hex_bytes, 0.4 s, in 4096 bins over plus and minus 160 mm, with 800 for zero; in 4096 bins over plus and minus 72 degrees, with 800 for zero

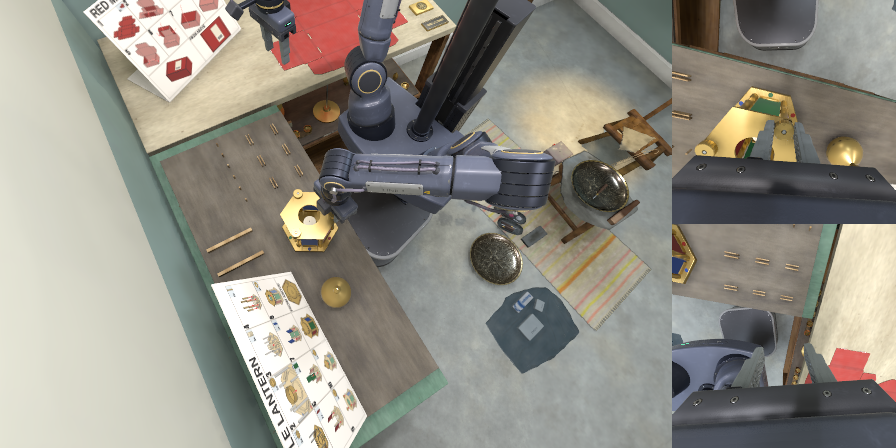R -119 604 679, 0 100 0, -71 0 71, 52. L 32 762 300, 0 100 0, 63 0 -78, 25. Base. Camera 908, 5 94 33, 100 -5 0

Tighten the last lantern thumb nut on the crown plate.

7FC8007FF8008008008717F88098047FF7FF811A30800800800
